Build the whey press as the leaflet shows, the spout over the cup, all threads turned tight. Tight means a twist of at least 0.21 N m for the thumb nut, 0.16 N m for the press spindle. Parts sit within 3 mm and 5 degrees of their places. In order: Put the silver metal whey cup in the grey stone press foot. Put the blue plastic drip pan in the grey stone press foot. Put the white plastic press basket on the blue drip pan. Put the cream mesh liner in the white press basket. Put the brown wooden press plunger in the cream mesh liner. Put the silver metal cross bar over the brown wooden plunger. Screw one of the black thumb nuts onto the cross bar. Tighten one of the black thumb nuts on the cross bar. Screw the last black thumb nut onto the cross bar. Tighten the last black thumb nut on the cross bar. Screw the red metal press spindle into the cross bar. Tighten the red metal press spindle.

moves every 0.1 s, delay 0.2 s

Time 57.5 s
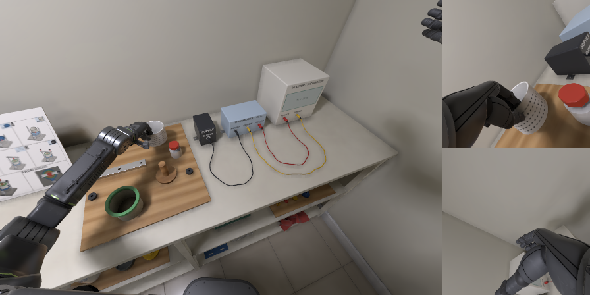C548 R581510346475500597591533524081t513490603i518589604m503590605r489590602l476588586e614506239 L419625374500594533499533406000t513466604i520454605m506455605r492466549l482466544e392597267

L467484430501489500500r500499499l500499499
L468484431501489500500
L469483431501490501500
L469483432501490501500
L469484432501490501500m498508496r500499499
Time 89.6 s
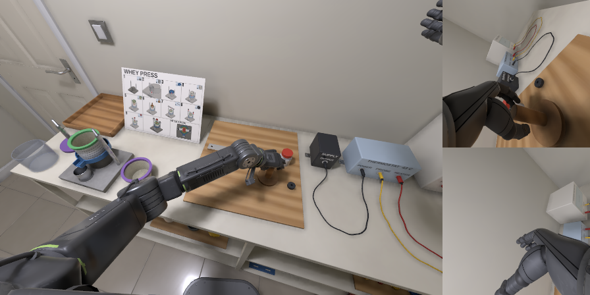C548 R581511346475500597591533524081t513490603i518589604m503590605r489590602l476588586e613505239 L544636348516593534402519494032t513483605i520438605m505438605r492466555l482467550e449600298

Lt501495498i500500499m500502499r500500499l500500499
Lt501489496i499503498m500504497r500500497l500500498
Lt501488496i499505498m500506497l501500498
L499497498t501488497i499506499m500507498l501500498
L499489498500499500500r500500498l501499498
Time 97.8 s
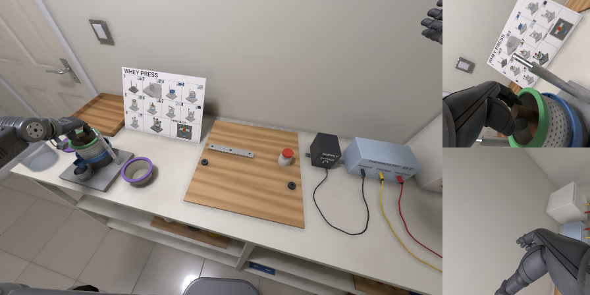C548 R581510346475500597591533524081t513490603i518589604m503590605r489590602l476588586e614505239 L367614366476595522473515405023t513478604i520442605m505443605r491464547l482465543e374565262

Lt500507500i500494500m500494500r500501501l500500501
Lt500509500i500493500m500492500l501502502
Lr500502505l500501504
Lr500501504l500501503
Lt500502500
Li500499500m501499500r500500502l500500501
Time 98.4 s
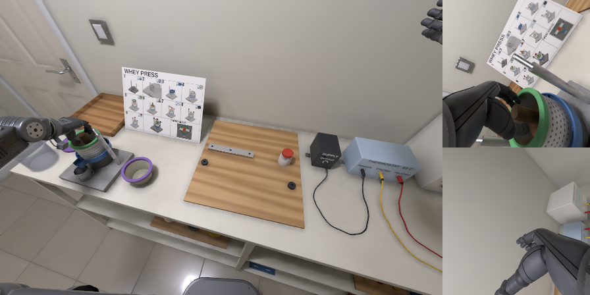C548 R581510346475500597591533524081t513490603i518589604m503590605r489590602l476588586e614505239 L367614366476595522473515405040t512487605i520434605m505434605r492466550l482467545e374565262

Ll501500501
Lr500500502
L500497499l500500501
L500489499r500500502l500500501
L500479499t500502500i500498500m500498500l500500501
L501464499r500500502l500500501
L502451499l500500501
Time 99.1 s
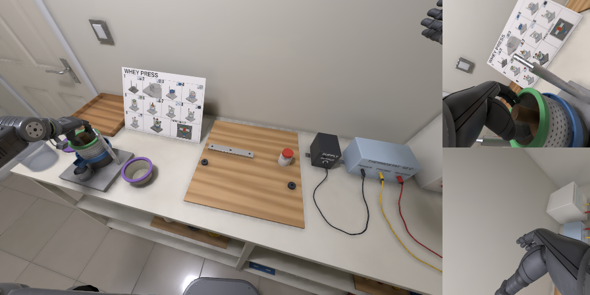C548 R581510346475500597591533524081t513490603i518589604m503590605r489590602l476588586e614505239 L367612366476595522473515405042t512488605i520433605m506433605r492466554l482467548e374565261

L508442501
L517441505500500499500l501500501
L533459513499500498500
L549482520498500497500
L559503525497500497500e517516534
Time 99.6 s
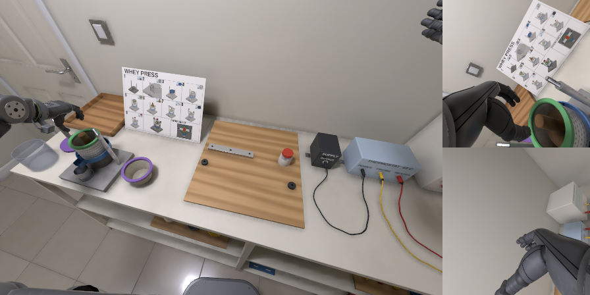C548 R581510346475500597591533524081t513490603i518589604m503590605r489590602l476588586e614505239 L369596367476595522473515405045t512490605i520432605m506431605r492466555l482467549e373561262

L565514527497500497500e520517536
L566518527497500497500e524519538
L567520527497500497500e527519538
L566520526497500497500e531520539
L566521527497500497500e535519540
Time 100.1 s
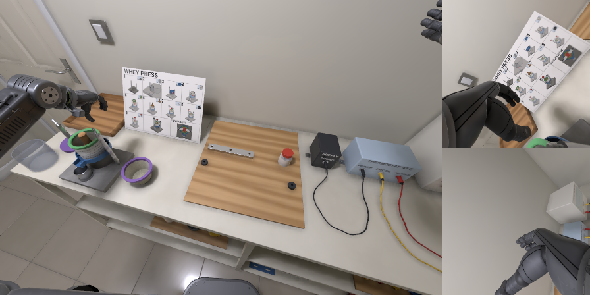C548 R581511346475500597591533524081t513490603i518589604m503590605r489590602l476588586e614505239 L392596378481597518474512404046t512490605i520432605m506431605r492466556l482467550e381568277

L567521527498500497500
L567522526498500497500
L568521524498500497500
L568522520498500497500
L569522514498500497500
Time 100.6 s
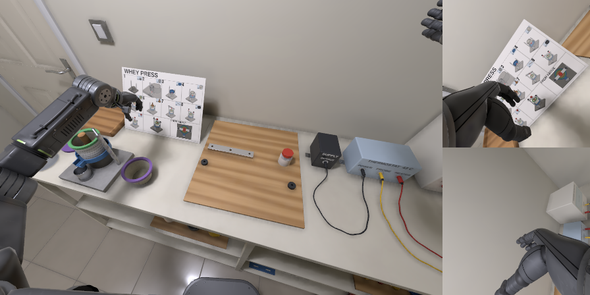C548 R581510346475500597591533523081t513490603i518589604m503590605r489590602l476588586e614505238 L418604389485598514474509404046t512490605i520432605m506431605r492466556l482467550e396575292

L570522508498500497500
L571522500497500496500
L571522494497500496500
L570522489497500496500e534512512
L569522486497500497500
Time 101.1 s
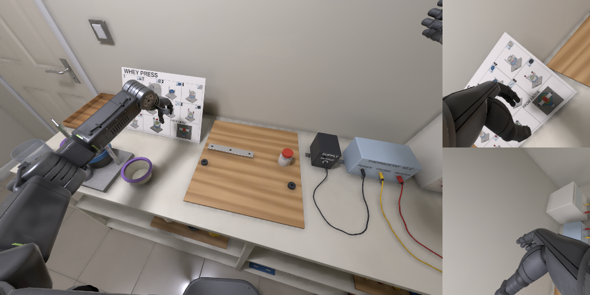C548 R581510346475500597591533524081t513490603i518589604m503590605r489590602l476588586e614505238 L445613394489599510475507403046t512490605i520432605m506431605r492466556l482467550e411581301

L569522485498500497500
L569522484497500497500
L569522484497500496500
L569522484497500496500
L569522484497500496500
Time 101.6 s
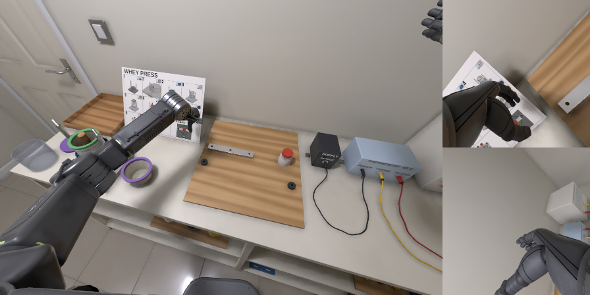C548 R581510346475500597591533524081t513490603i518589604m503590605r489590602l476588586e614505238 L473622389493600506475504403046t512490605i520432605m506431605r492466556l482467550e425586304

L568522484
L565524485498500497500
L558526486498500497500
L540528489498500497500
L522527493e522504497
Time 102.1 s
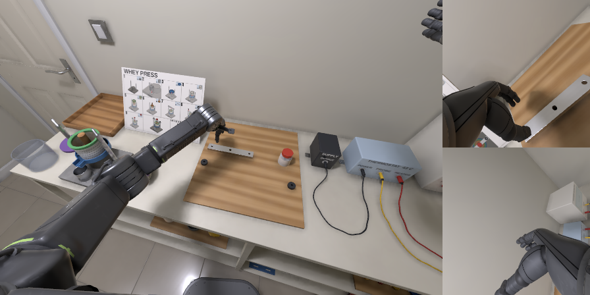C548 R581511346475500597591533523081t513490603i518589604m503590605r489590602l476588586e613505238 L500632384498600502476501403046t512490605i520432605m506431605r492466556l482467550e444590305

L508520496
hold
hold
hold
hold
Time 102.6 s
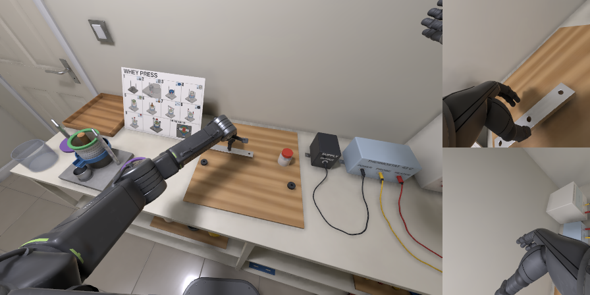C548 R581510346475500597591533524081t513490603i518589604m503590605r489590602l476588586e613505238 L508640382500600500476500403046t512490605i520432605m506431605r492466556l482467550e449591305

hold
hold
hold
L497499499
L497499499
L497499499
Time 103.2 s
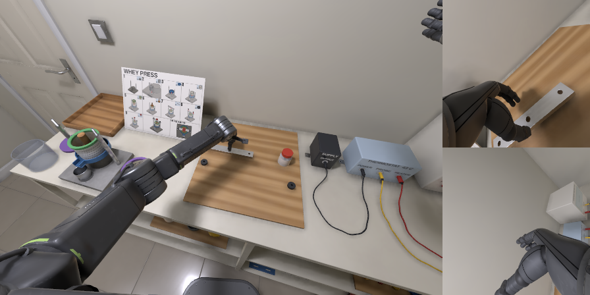C548 R581510346475500597591533524081t513490603i518589604m503590605r489590602l476588586e613505238 L508640382500600500476500403046t512490605i520432605m506431605r492466556l482467550e449591305

hold
L498499499
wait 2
L498506499
L498513499
L498520499
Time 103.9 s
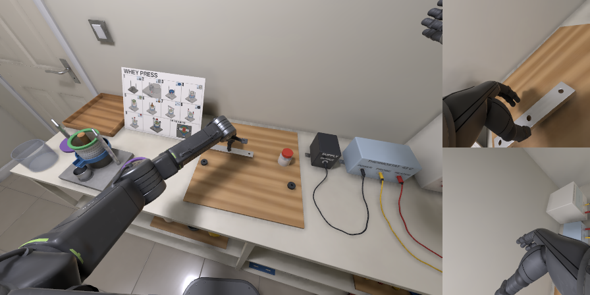C548 R581510346475500597591533524081t513490603i518589604m503590605r489590602l476588586e613505238 L507640382500600500476500403046t512490605i520432605m506431605r492466556l482467550e449591304

L498524499
L499522499
L499518499
L499511499
hold
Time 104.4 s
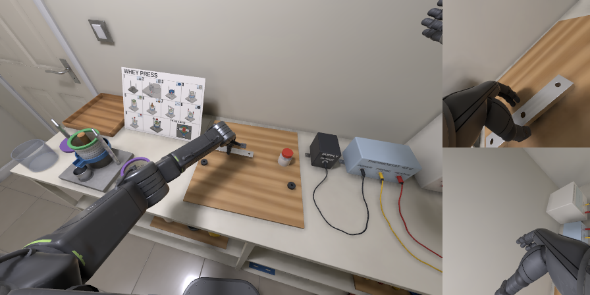C548 R581510346475500597591533524081t513490603i518589604m503590605r489590602l476588586e613505238 L507648382500600500476500403046t512490605i520432605m506431605r492466556l482467550e451593303

hold
Lt500497500i500503500m500503500
Lt500492500i500509500m500508500
Lt500488500i500512500m500512500
Lt500497500i500501500m500501500
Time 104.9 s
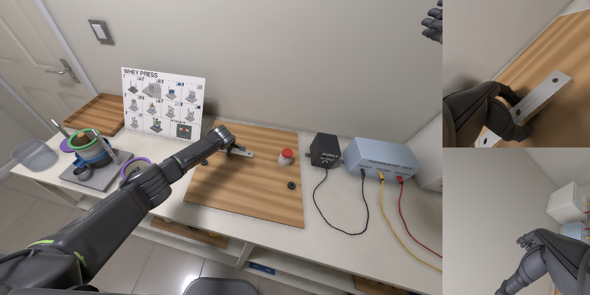C548 R581510346475500597591533524081t513490603i518589604m503590605r489590602l476588586e613505238 L507651382500600500476500403043t512489605i520433605m506433605r492466556l482467550e452593303

Lt501493499i499502500m500502499r500500499l500500499
Lt501489497i499503499m499503498r500500497l500500498
L499498499t501487497i499506499m499506498
L499489499t501488497i500507499m500507499l501500498
L497478499500501500500r500500498l501500498
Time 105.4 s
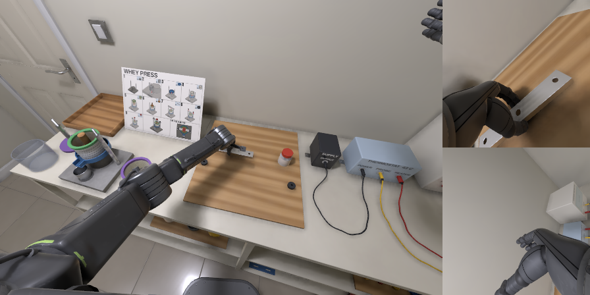C548 R581510346475500597591533524081t513490603i518589604m503590605r489590602l476588586e613505238 L507651382500600500476500403028t513480604i520439605m505439605r492466553l482467548e452593303

L485466498r500500498
L470456496r500500498l500500498
L455452494r500500498l500500498e448493503
L446451493e443490501
L442452493r500500498l500499498
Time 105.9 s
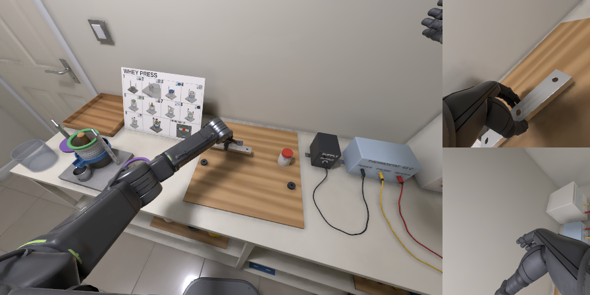C549 R581511345475500597591533524081t513490603i518589604m503590605r489590602l476588586e613505238 L502641381500600500475500403028t513480604i520440605m506440605r492466551l482467546e446593303

L441452493
L441452493
L440452493r500499498l500499499
L440451493e450475492
L439451493e449467492
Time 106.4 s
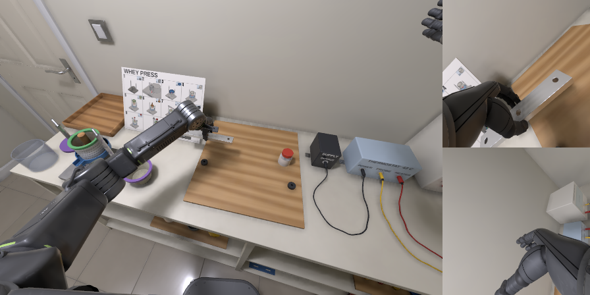C549 R581510346475500597591533524081t513490603i518589604m503590605r489590602l476588586e614506238 L480622379500600501475501403028t513480604i520440605m506440605r492466549l482466543e424589302

L439451493499501500500e449459491
L439452492e452459488
L439453492r499499499e455458485
L438454492e460463482
L436458492e464469479
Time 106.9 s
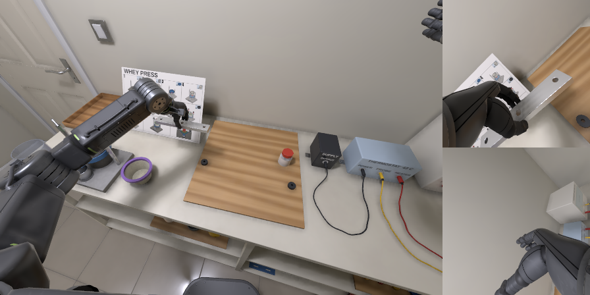C548 R581510346475500597591533524081t513490603i518589604m503590605r489590602l476588586e614505238 L455603376500600500474500403028t513480604i520440605m506440605r492465547l482465543e401574297

L434463492e468476477
L431470492e470482474
L429477492e473485474
L426484492e475487473
L426490492
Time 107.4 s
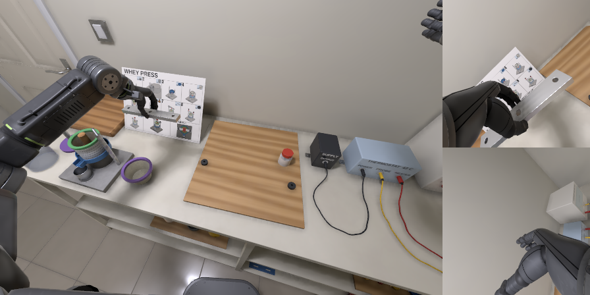C548 R581511346475500597591533524081t513490603i518589604m503590605r489590602l476588586e614505238 L429590374500600500474500403028t513480604i520440605m506440605r491464547l482465543e388564287

L425494492
L425497491
L425497491500501500500
L426497491
L426497491m499507497r500499500
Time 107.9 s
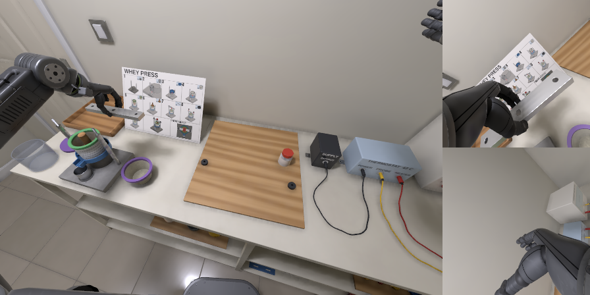C548 R581510346475500597591533524081t513490603i518589604m503590605r489590602l476588586e614505238 L400588371501600500473500404028t513480604i520440605m506440605r491464547l482465543e380561277

L427498491
L430501491
L437505492
L456513494
L476518496
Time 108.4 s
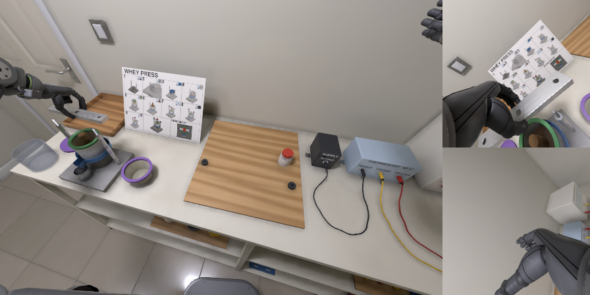C548 R581510346475500597591533524081t513490603i518589604m503590605r489590602l476588586e614505239 L372588368501600500473500404028t513480604i520440605m505440605r491464547l482465543e379559275

L492515497
L499509498
hold
hold
hold
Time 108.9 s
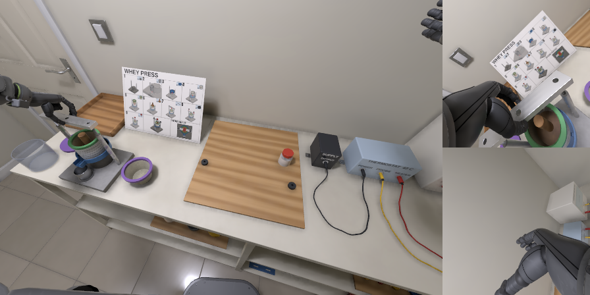C548 R581510346475500597591533524081t513490603i518589604m503590605r489590602l476588586e614505238 L366593367501600500473500404028t513480604i520440605m505440605r491464547l482465543e379561275

hold
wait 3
L503498498
L504498498
hold
hold
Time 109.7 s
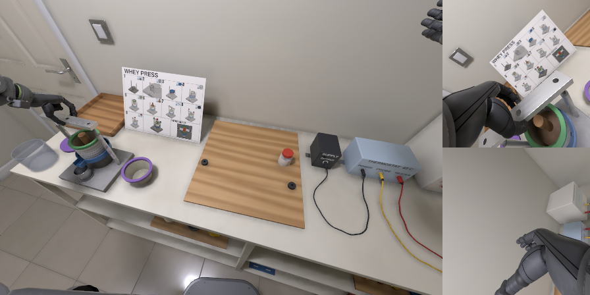C548 R581510346475500597591533524081t513490603i518589604m503590605r489590602l476588586e614505238 L366594367501600500473500404028t513480604i520440605m505440605r491464547l482465543e379561275

hold
hold
L501499498500501499500i499507498m500506498
L501500498
L501502498500501499500
L502503498
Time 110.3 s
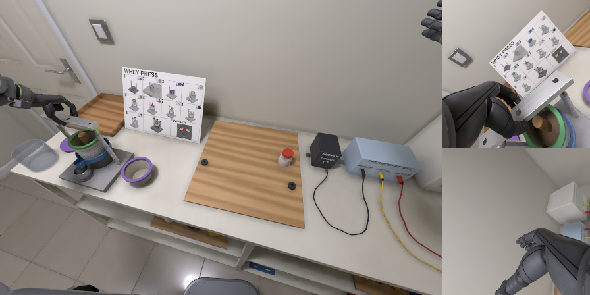C548 R581510346475500597591533524081t513490603i518589604m503590605r489590602l476588586e614505238 L366594367501600500472500404028t513481604i520441605m505440605r491464547l482465543e379561275

L502503498
L501503499
L501501499
hold
hold
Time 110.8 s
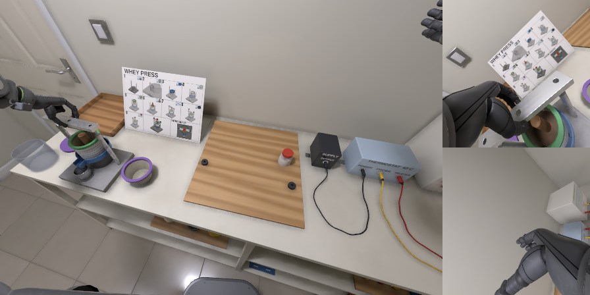C548 R581510346475500597591533524081t513490603i518589604m503590605r489590602l476588586e614505239 L367595367502600500472500404028t513481604i520441605m505441604r491464547l482465543e379562275

L501495498
L501491498
L501490498
hold
hold
hold
